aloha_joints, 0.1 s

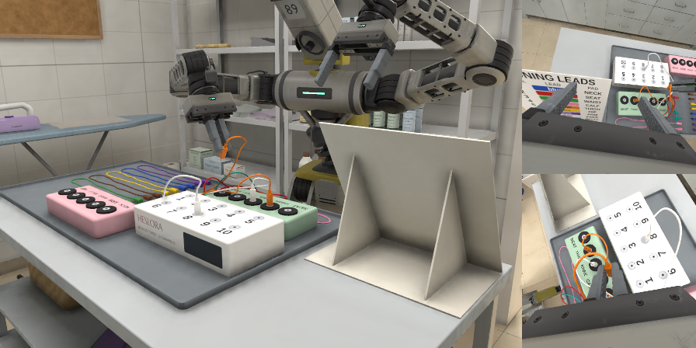R joints 97 22 -83 76 -76 70 -17, 544 10 192, 17 50 -85, 95 -32 -1, 11. L joints 123 62 -87 99 -85 84 25, 503 283 339, 60 -16 -79, -25 -97 0, 110. Torso joints 373. Base. Camera 1294 659 388, -78 -57 -26, -58 81 -2
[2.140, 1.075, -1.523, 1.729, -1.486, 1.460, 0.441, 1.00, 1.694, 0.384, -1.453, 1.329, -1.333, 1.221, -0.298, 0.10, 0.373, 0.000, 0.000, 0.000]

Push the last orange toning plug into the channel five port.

[2.139, 1.075, -1.523, 1.729, -1.486, 1.460, 0.440, 1.00, 1.641, 0.282, -1.435, 1.226, -1.386, 1.060, -0.275, 0.00, 0.373, 0.000, 0.000, 0.000]
